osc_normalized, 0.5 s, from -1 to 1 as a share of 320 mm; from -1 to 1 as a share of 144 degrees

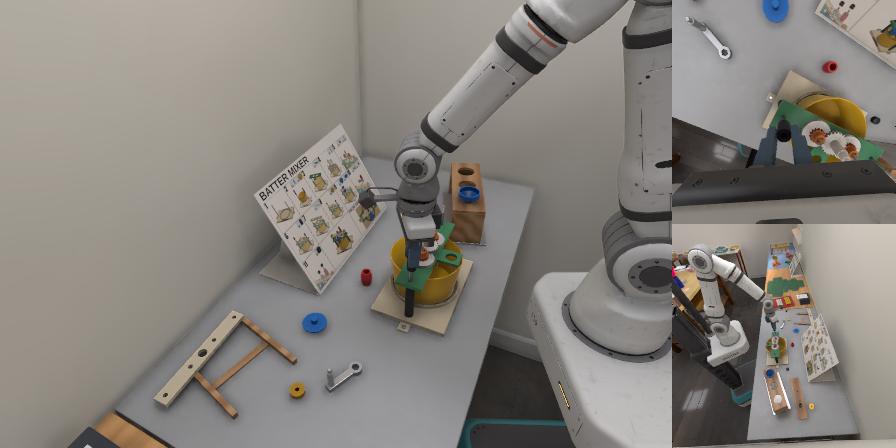R 398 -119 183, 1 -4 -100, 14 -99 4, 18. Base. Camera 469 514 741, 9 -80 -60, -100 -7 -7

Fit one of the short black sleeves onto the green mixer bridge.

[0.003, -0.008, -0.036, 0.014, 0.002, 0.000, 1.00, 0.000, 0.000, 0.000]
